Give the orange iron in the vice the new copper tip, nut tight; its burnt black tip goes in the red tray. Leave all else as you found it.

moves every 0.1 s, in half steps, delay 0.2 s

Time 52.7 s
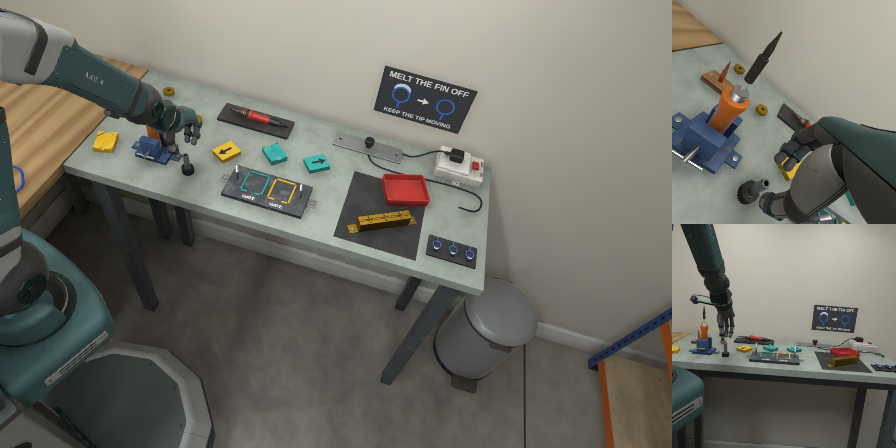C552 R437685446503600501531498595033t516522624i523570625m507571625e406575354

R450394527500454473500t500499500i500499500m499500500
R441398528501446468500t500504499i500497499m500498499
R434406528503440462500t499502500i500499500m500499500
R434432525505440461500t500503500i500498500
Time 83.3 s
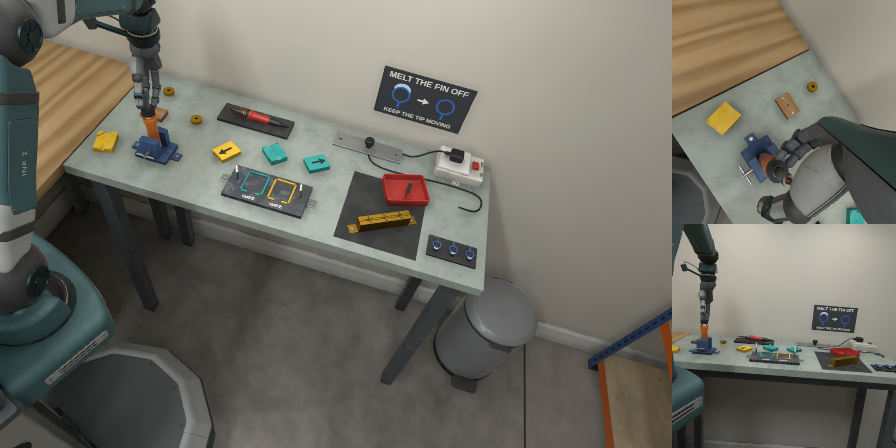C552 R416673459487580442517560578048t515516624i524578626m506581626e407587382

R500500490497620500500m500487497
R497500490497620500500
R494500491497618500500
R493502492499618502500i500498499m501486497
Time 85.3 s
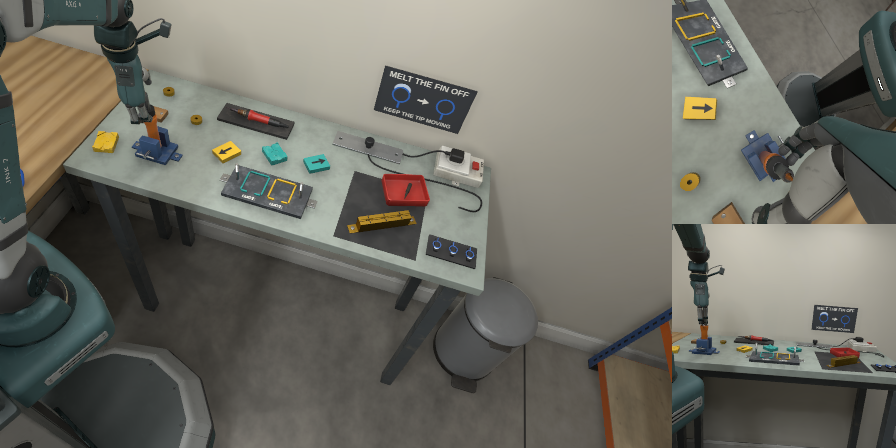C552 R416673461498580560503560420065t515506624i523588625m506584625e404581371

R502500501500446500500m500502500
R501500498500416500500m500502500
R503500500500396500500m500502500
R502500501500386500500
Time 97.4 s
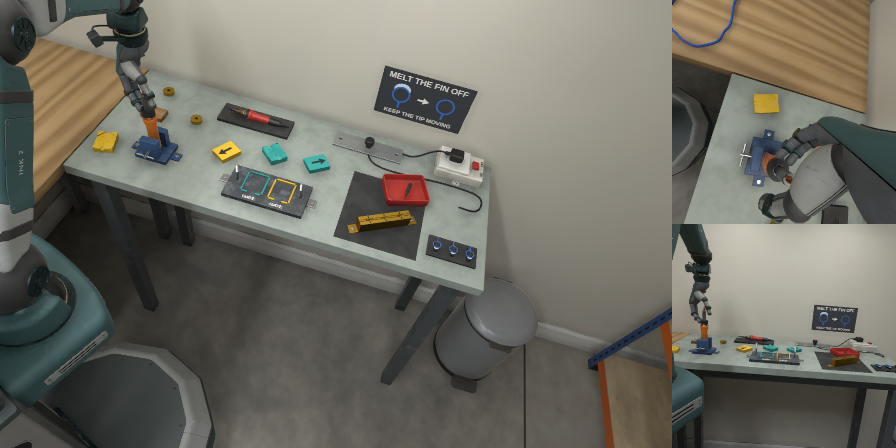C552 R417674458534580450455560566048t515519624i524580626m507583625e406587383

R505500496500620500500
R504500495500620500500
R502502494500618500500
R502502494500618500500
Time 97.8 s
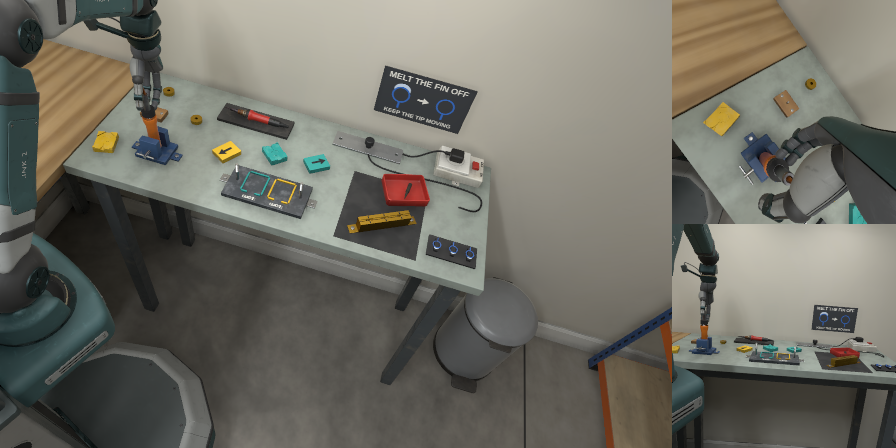C552 R416674458485580442520560577048t515519624i524580626m507583626e408586381

R500502493499620502500
R500502493497620500500
R499500494497620500500
R496500495499620502500
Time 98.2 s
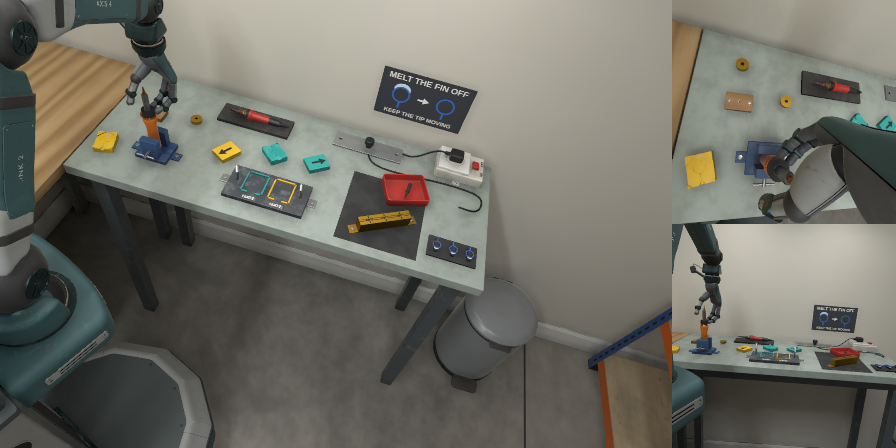C552 R415674459446580474571560537048t515519624i524580626m506583626e408584376

R496500495500620500500
R496502495500620500500m500495499
R495502496497618500500
R494502498497620500500
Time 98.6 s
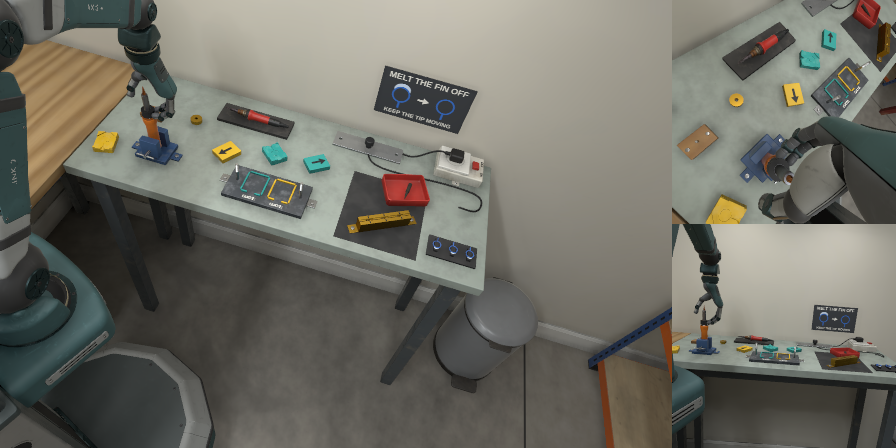C552 R415674460444580523574560471048t515519624i524580626m506584626e406581372

R493502500500618500500
R494500501500604500500t500498500i499499500m500497500
R496500502500584500500t500493500i499503500m500501500
R498502503500552500500t500488500i499506500m500504500
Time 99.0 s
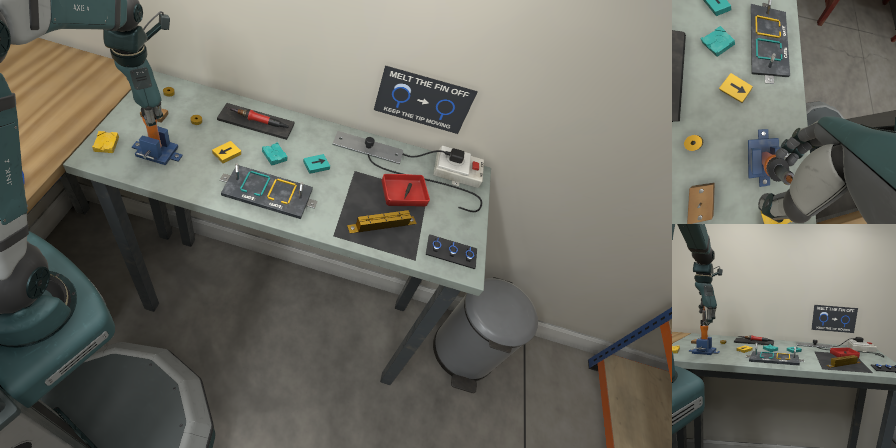C552 R416674461479580557528560425048t515519624i525580626m506583625e404580370

R498502503500522500500t500489500i499507500m500505500
Ri500505500
R500500500
Ri500501500
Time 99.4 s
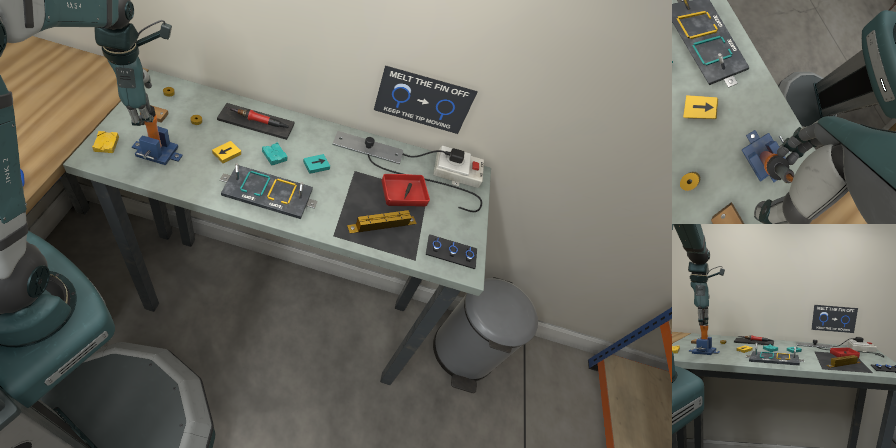C552 R416674461497580560504560420064t515508624i524587626m506587625e404581371

R500500500500482500500i500499500
R500500500500456500500i500499500
R503500500500426500500
R503498500500400500500
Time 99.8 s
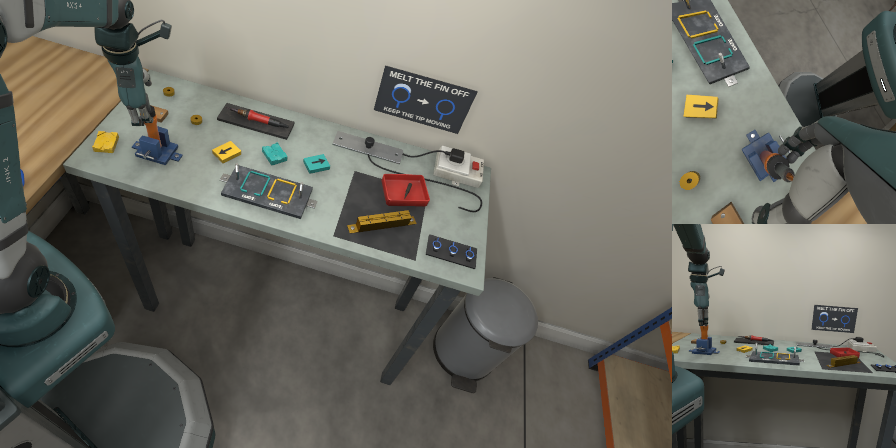C552 R416674461492580560511560421067t515506624i524588626m506588625e404581371

R502500501500386500500
R502500501500384500500
R502500501500382500500
R502498501500382500500
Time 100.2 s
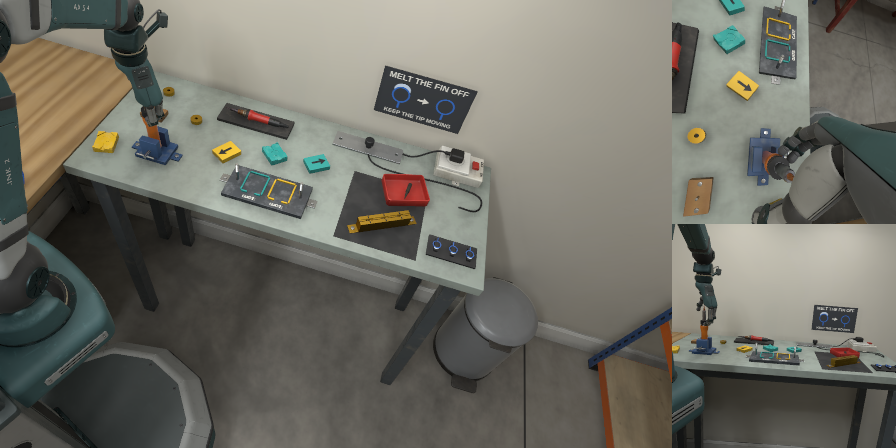C552 R415674461455580540560560447067t515506624i524588626m506588625e406581372

R500500503500382500500
R499500502500382500500
R499500502500382500500
R499498502502382501500
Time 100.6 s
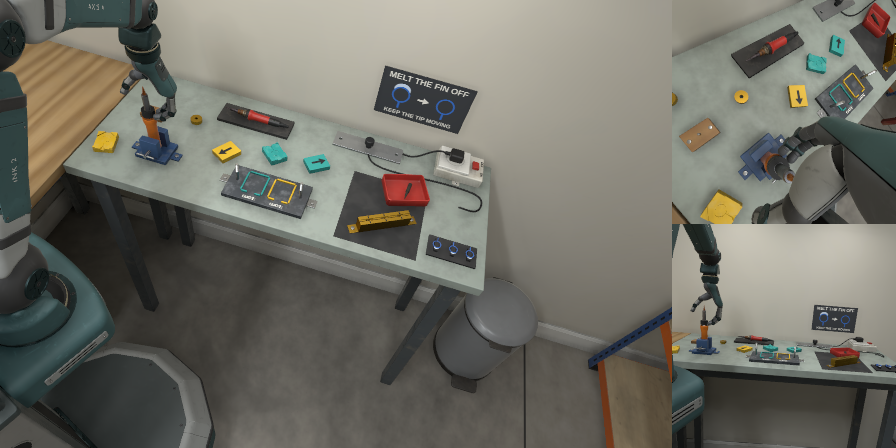C552 R415674459440580492579560510067t515506624i524588626m506588625e408583376

R499500502502382501500
R497500500500384500500
R498500499500382500500
R498500499500382500500
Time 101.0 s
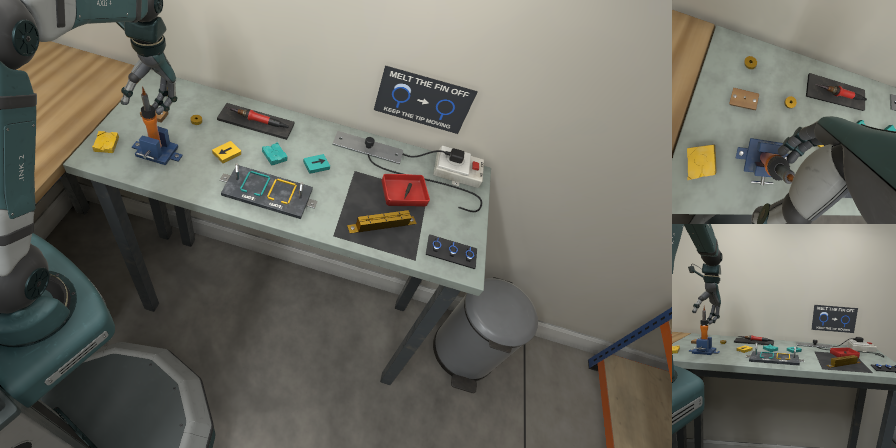C552 R415674458466580450545560566067t515506624i524588626m506588625e408586381

R498500499500382500500
R498500499500382500500
R498498499500384500500
R498498499500384500500
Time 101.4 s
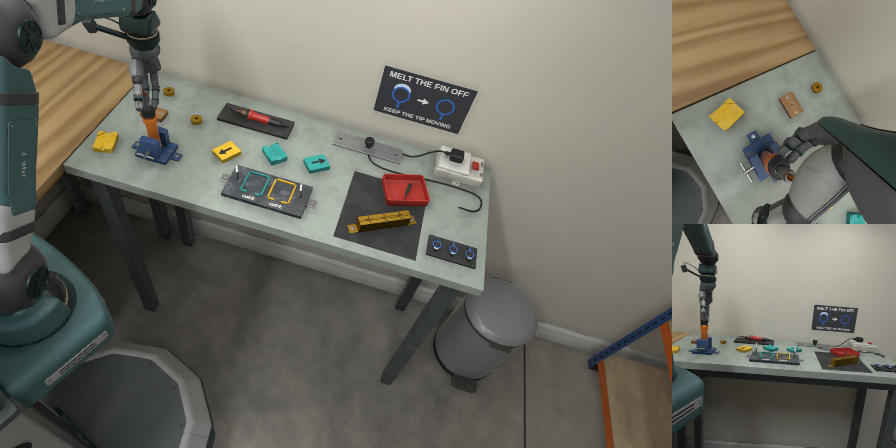C552 R417674457516580442479560577067t515506624i524588626m506588625e406587383

R498500499500384500500
R501500498500382500500
R501500498500382500500
R500498497500382500500
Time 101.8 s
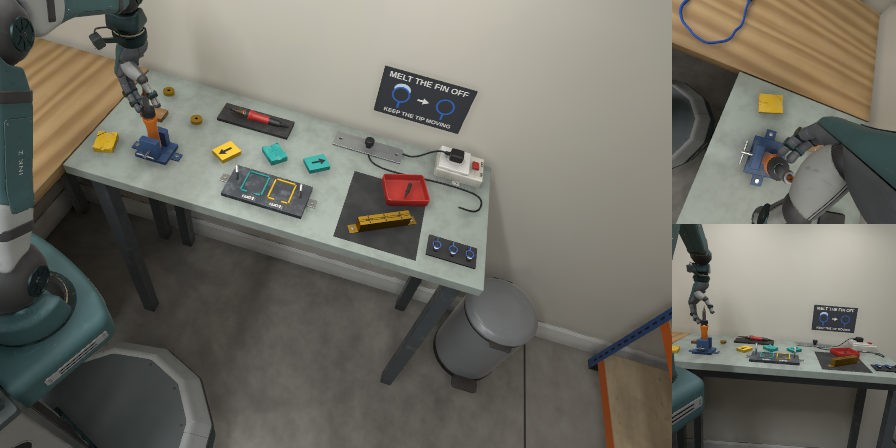C552 R418674459554580473429560536067t515506624i524588626m506588625e404586381

R500500497500384500500
R501500498500382500500
R503500500500382500500
R503498500500384500500t500503500i500498500m500498500
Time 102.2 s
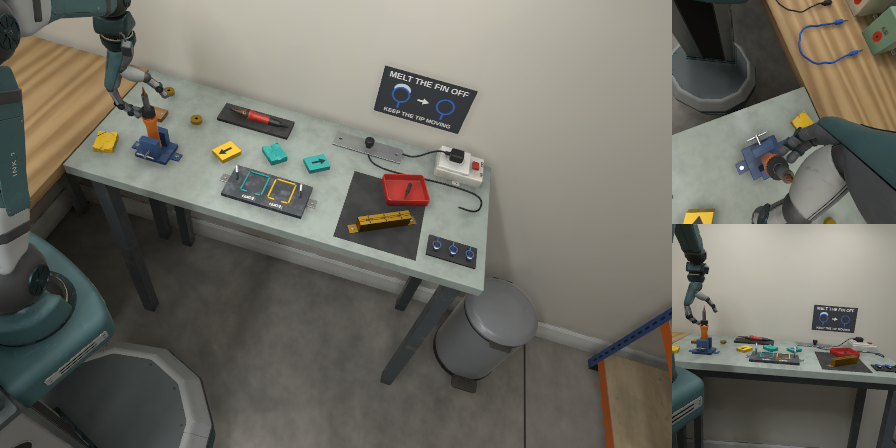C552 R418674460556580523426560470067t515506624i524588626m506588625e403583376

R501500498498398499500t500506500i500490500m500490500
R501500498500420500500m500495500
R500500500500450500500t500505500i500501500m501500500
R502498504500478500500t500504500m500502500
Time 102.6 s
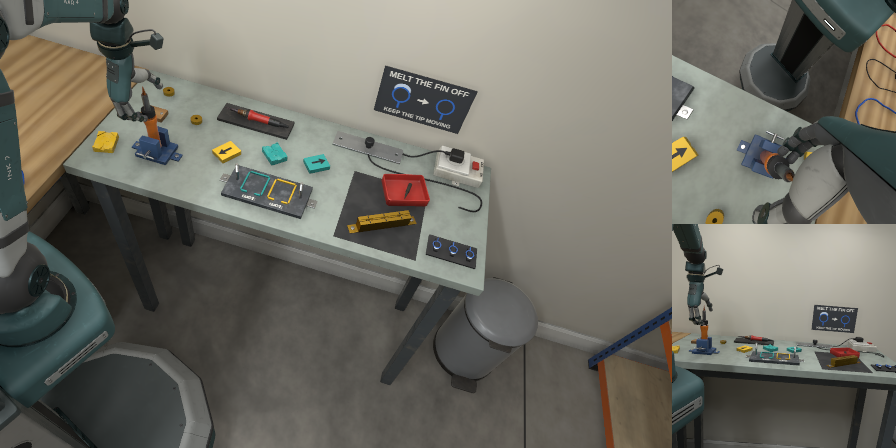C552 R417674461524580555468560427059t515510624i524583626m506584625e403581372

Rt499500500i499500500m500499500
Rt500505500i499494500m500495500
R500500500
hold
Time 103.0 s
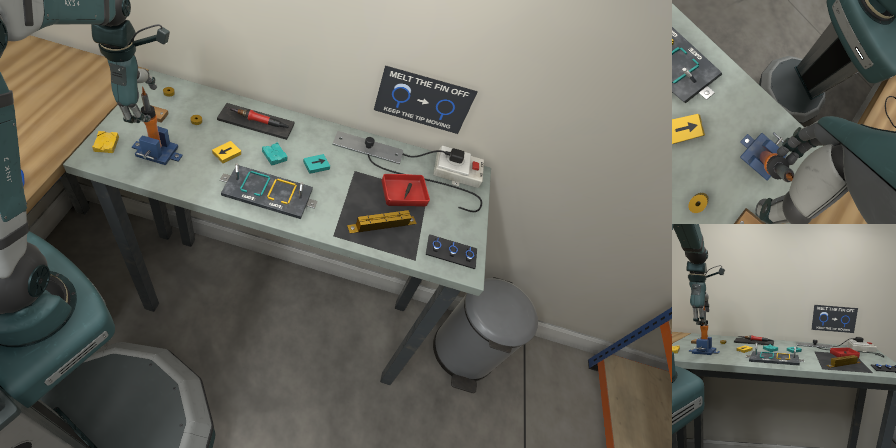C552 R417674461515580558480560422057t515513624i524585626m506585625e403581372

R500500503500518500500m500496499
R500498503500542500500
R499498504501572498500
R499500504503598500500
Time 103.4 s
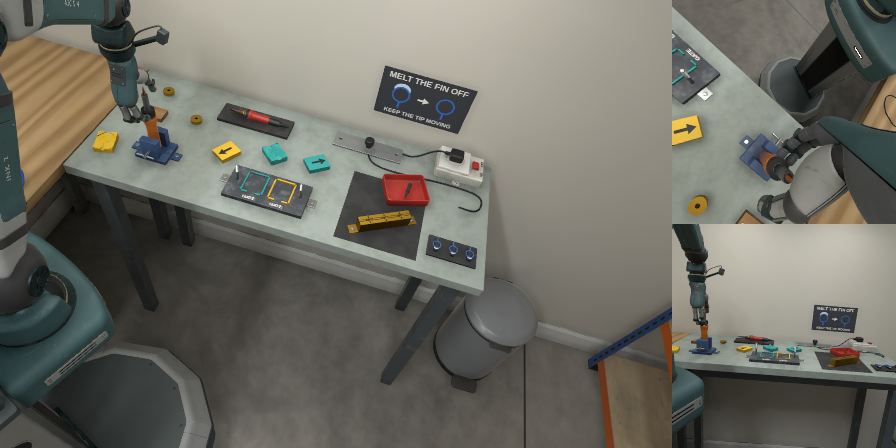C552 R417674461520580556474560424050t516517624i524582626m506583625e403581373

R499502504501614498500
R501500506500620500500
R501502506500620500500
R501502506503620500500
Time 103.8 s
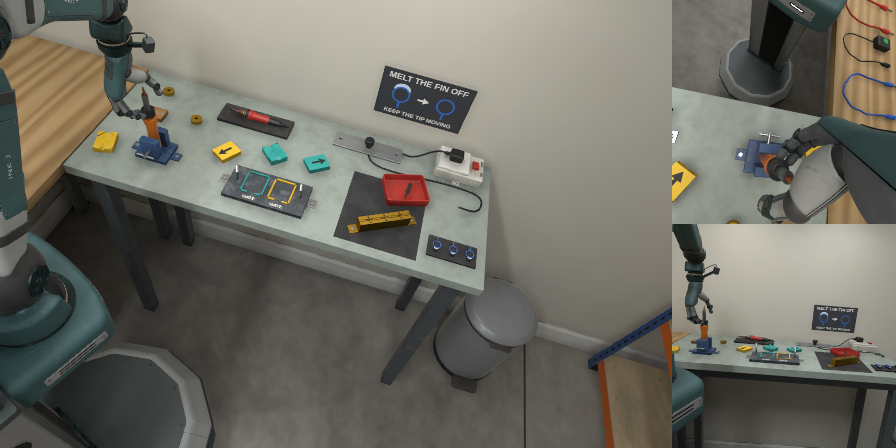C552 R418674460552580530431560459050t516517624i524581626m507583625e403584377

R502502504503620500500
R505500504500620500500
R505500504500620500500
R504502501500620500500
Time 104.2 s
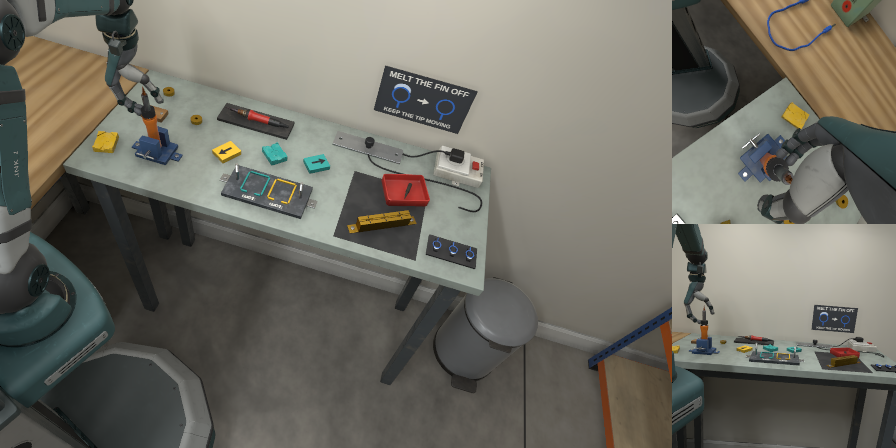C552 R418674459557580481424560525049t516517624i524581626m507583625e404586382

R506502499501620498500
R506500499500620500500
R506500499500620500500
R505502496500620500500
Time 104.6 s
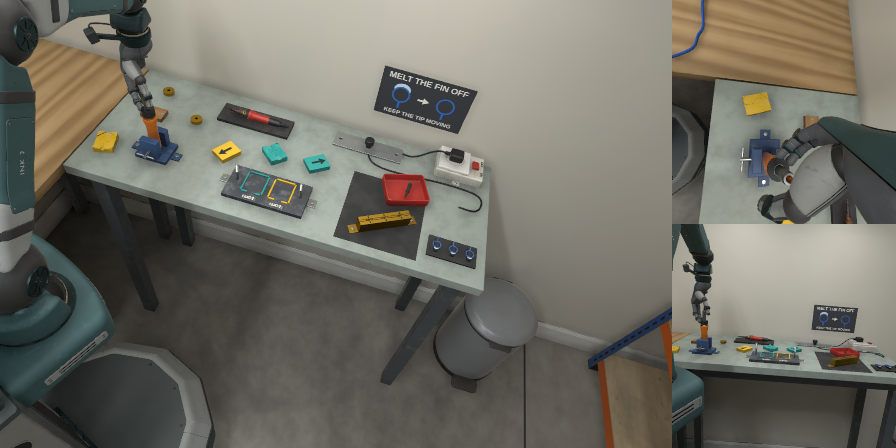C552 R417674458524580445469560573049t516517624i524581626m506583625e406587383

R504502495500620500500
R504500495500620500500
R502500494500620500500
R502500494500620500500
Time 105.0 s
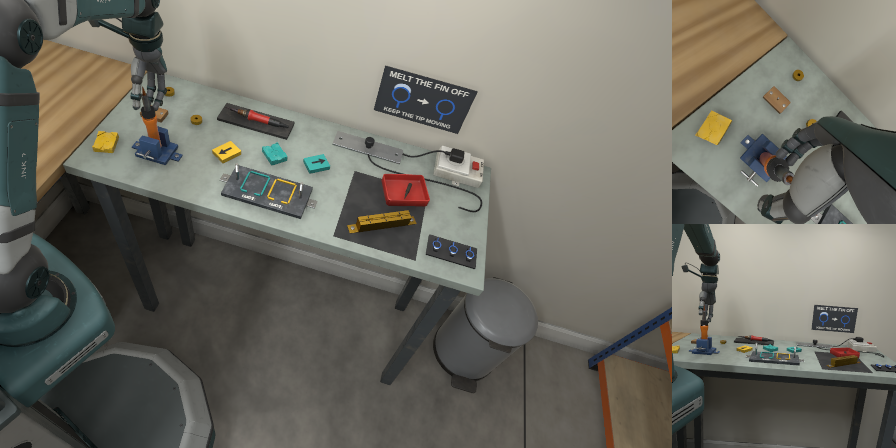C552 R416674458474580446534560572049t516517624i524581626m506583625e408586380

R499502494499618502500
R499502494499620502500
R498502493497620500500
R496502495497620500500
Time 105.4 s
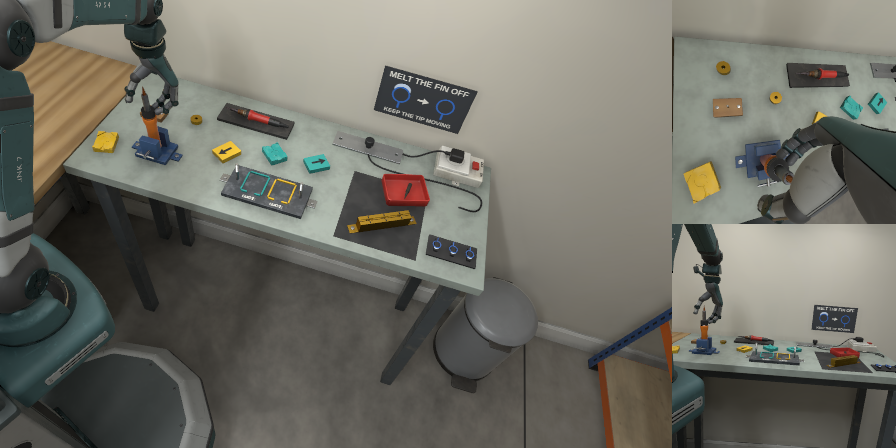C552 R415674459442580484577560523050t516517624i524580626m507583625e407583375

R495502496499620502500
R494502498500620500500
R494502498500618500500
R493502500499620502500
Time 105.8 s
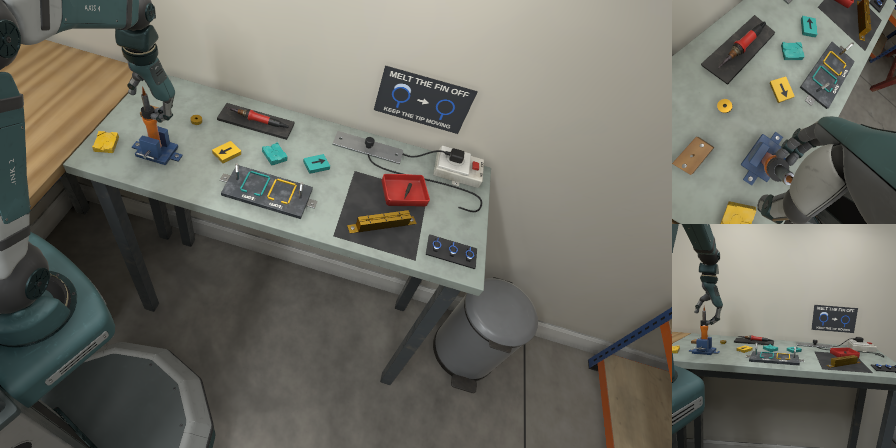C552 R415674460449580533567560457050t516517624i524581626m507584625e406581371

R494502501499606502500t500499500i500499500m500497500
R496502502500586500500t500494500i500503500m500500501
R496502502500556500500t500490500i500506499m500503500
Rt500490500i500506500m500504500
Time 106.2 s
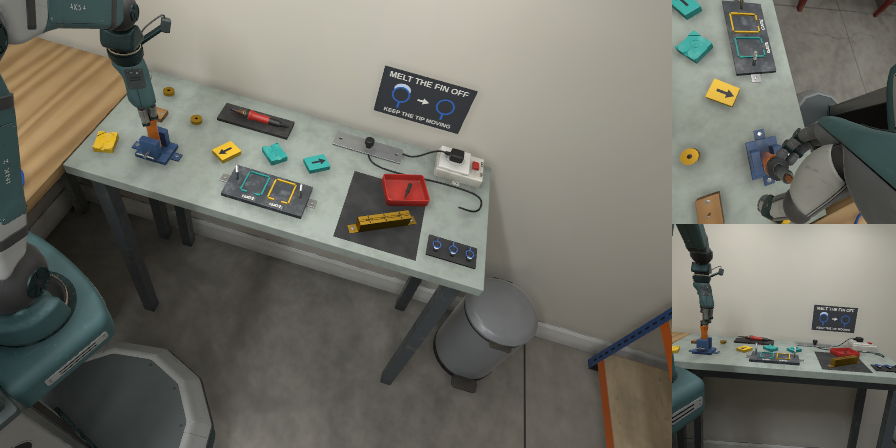C552 R416674461487580559517560422050t516517624i524581626m507584625e404580371

R499500502500506500500i500505500
Ri500502500
hold
R500500500500484500500
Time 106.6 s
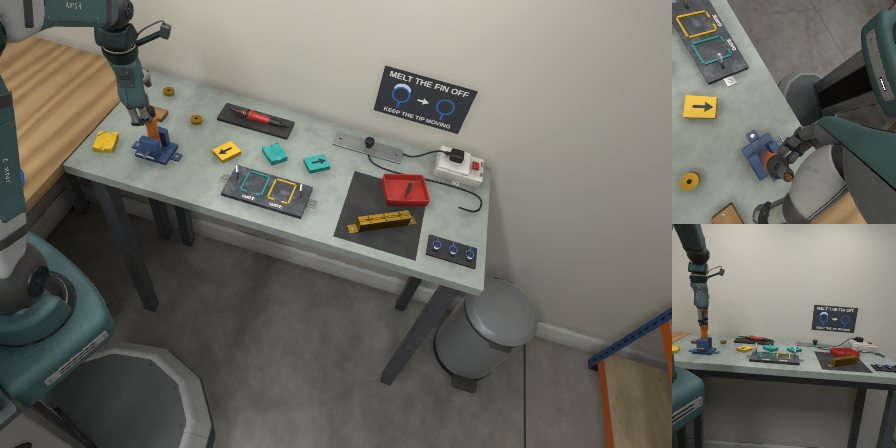C552 R416674461497580560504560420066t515507624i524588626m507587625e404581371

R501500498500460500500
R503500500500428500500
R502500501500402500500
R502500501500388500500
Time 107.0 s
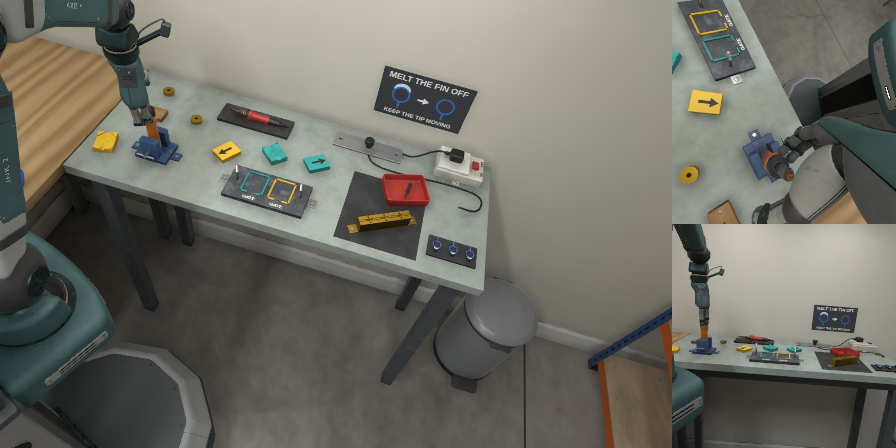C552 R416674461486580559519560422067t515506624i524588625m507588625e404580371

R502500501500384500500
R502500501500382500500
R502500501500382500500
R500500503500382500500
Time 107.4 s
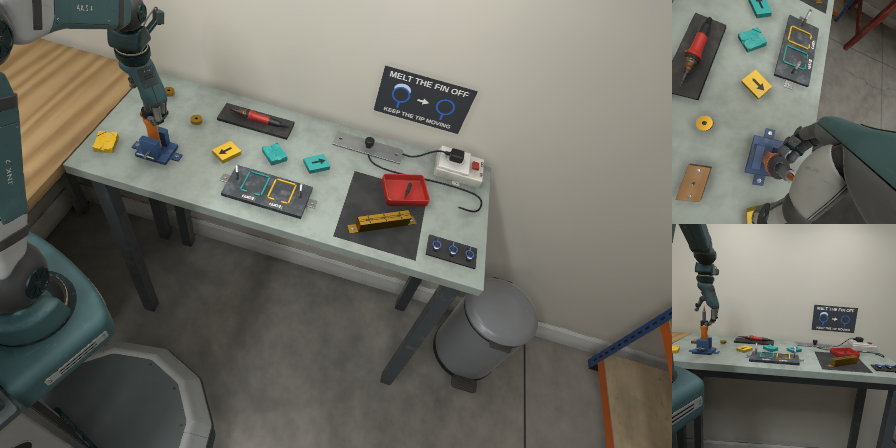C552 R415674460448580531569560459067t515506624i524588625m507588625e406581372

R499500502500382500500
R499500502500382500500
R499500502500382500500
R499500502500382500500
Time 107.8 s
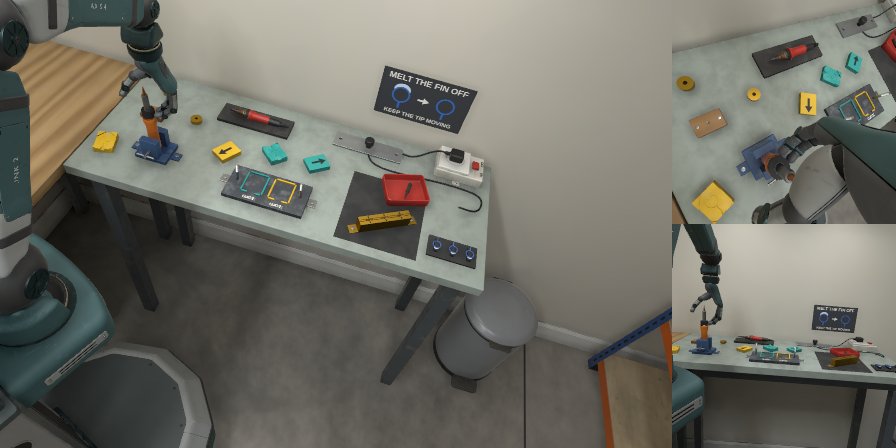C552 R415674459443580481576560525067t515506624i524588625m507588625e408584377

R497500500500382500500
R498500499500384500500
R498500499500384500500
R500500500500384500500
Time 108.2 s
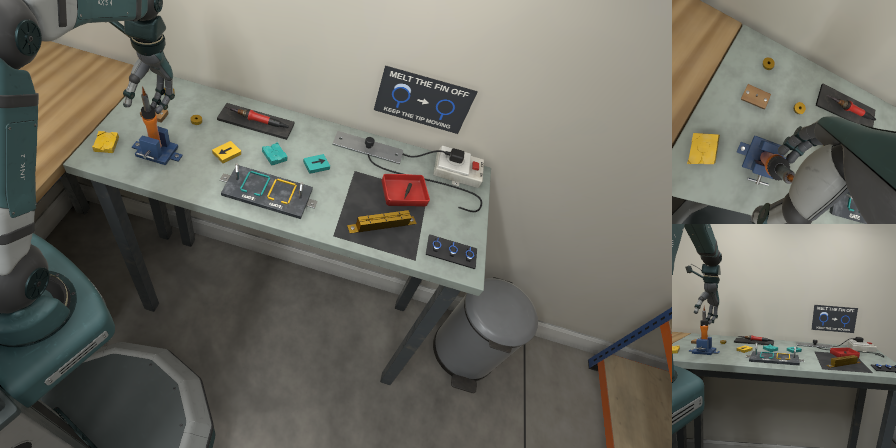C552 R415674458477580444531561573067t515506624i524588625m507588625e407587382

R498500499500382500500
R498498499500382500500
R498498499500382500500
R500500497500384500500
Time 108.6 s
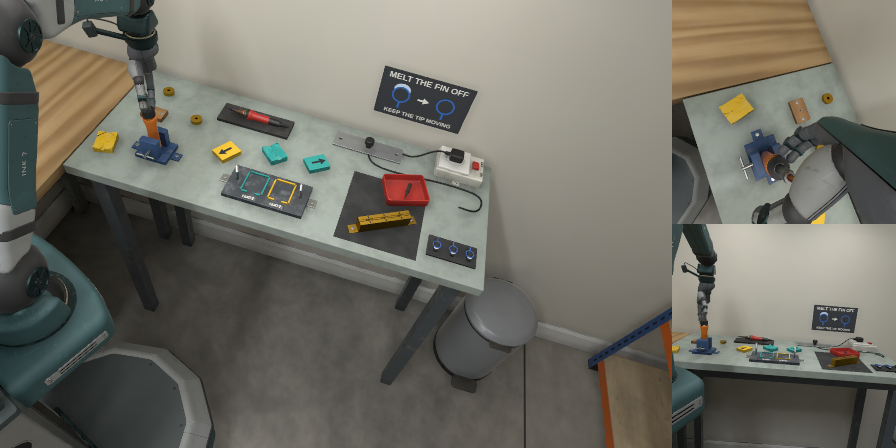C552 R417674458526580446465560572067t515506624i524588625m507588625e406587383

R500500497500384500500
R501500498500382500500
R501500498500382500500
R501500498500384500500
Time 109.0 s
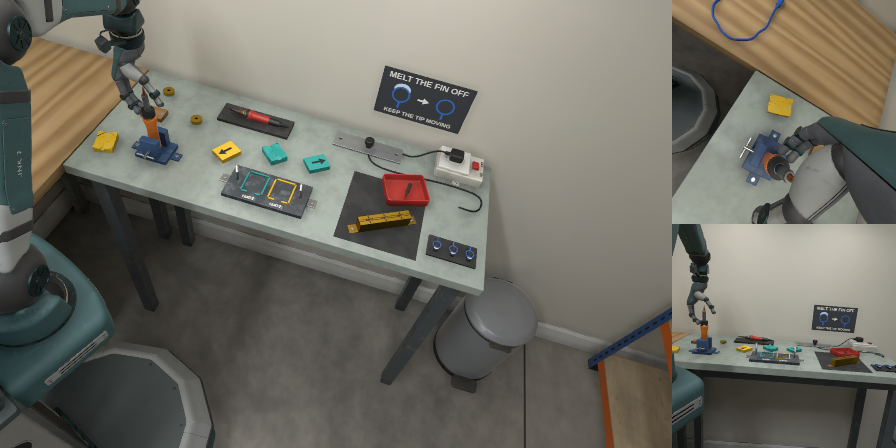C552 R418674459558580484423560522067t515506624i524588625m507588625e403585380

R501500498500382500500
R501500498500382500500
R501500498500382500500t500502500i500498500m500499500
R501500498500396500500t500506500i500490500m500495500
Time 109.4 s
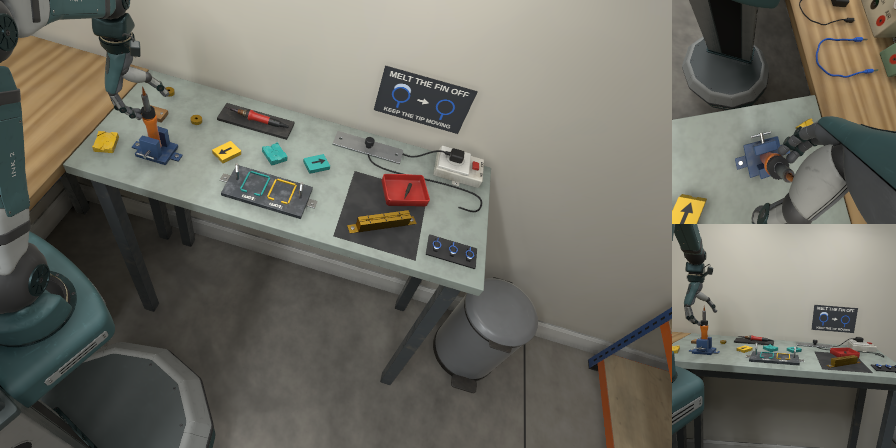C552 R418674460550580533433560457067t515506624i524588625m507588625e403583375

R501498498500416500500i500494500
R500500500500448500500t500505500i499500500m500495500
R500500503500478500500t500504500i499502500m499500500
Rt500499500i500499500
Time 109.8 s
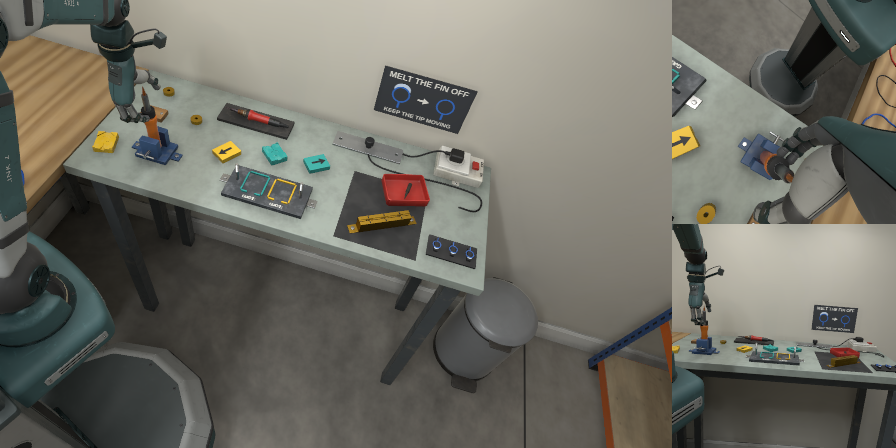C552 R417674461518580558476560424057t516511624i524583625m507584625e403581372

Rt500505500i500495500m500496500
R500500500500500500500
Rt500505500i500495500
R502500501500512500500t500504500i500495500m500495500
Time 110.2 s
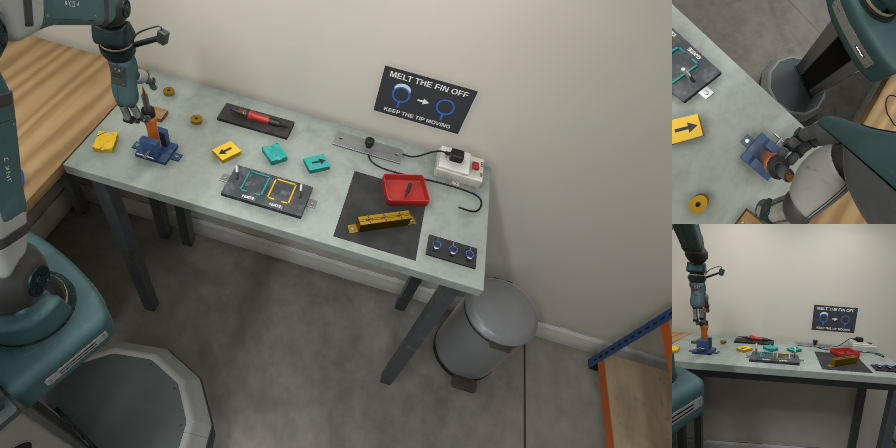C552 R417674461515580558480560423054t516514624i524583625m506584625e403581372

R500500503500536500500i500495500
R500498503500564500500m500495499
R499498504500592500500
R498500506501610498500t499497500m500495500
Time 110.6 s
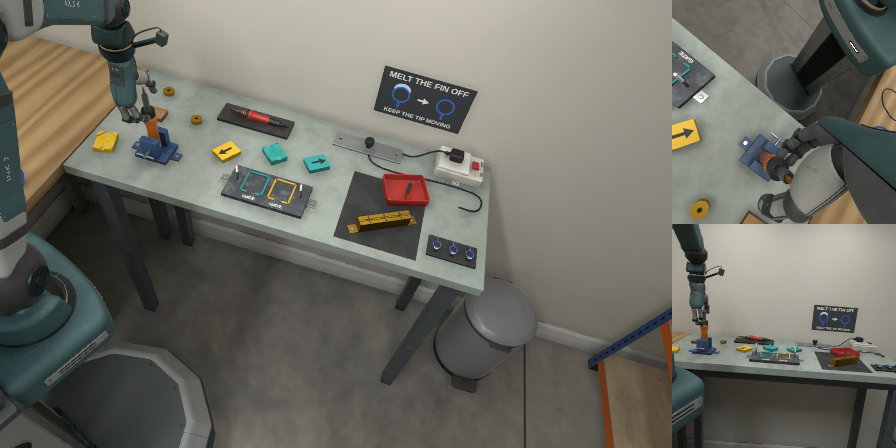C552 R417674461525580554467560427048t516519624i525581626m506583626e403582373

R500500507503616500500i499497500m501494500
R501500506503618500500m501493500
R504502505500618500500i498496500m500492499
R504502505500618500500t500499500
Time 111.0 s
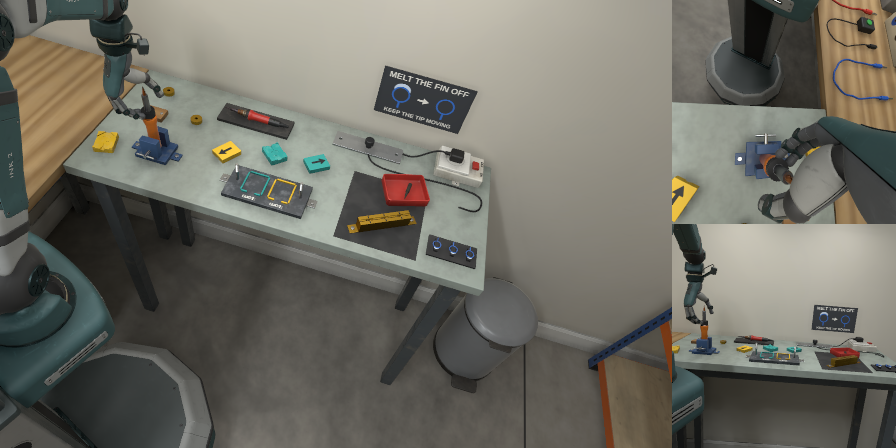C552 R418674460556580522426560470049t515517624i525580626m506582626e403584378

R505502504503618500500i499496499m499491498
R506500502503618500500i499496499m500491498
R507500500500618500500m500490498
R507500500500618500500
